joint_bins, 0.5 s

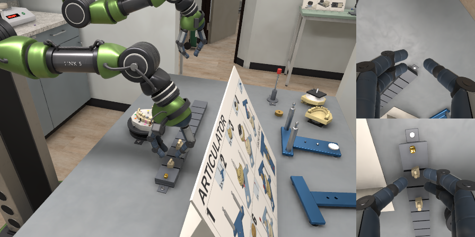R joints -9 15 79 -8 -54 -168, 619 -144 74, -1 0 -100, -100 1 1, 23, tips 0 -21 145, 12 20 147, -12 20 147. L joints 9 6 105 -17 -75 -154, 548 326 164, 0 0 -100, 81 58 0, 23, tips 0 21 145, 12 -20 147, -12 -19 147. Torso joints 829. Base. Camera 773 -628 500, -23 81 -54, 96 28 2

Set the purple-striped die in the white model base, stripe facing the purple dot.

127 129 115 126 141 129 47 128 128 128 128 128 128 128 128 128 128 128 128 128 128 128 46 128 128 128 128 128 128 128 128 128 128 128 128 128
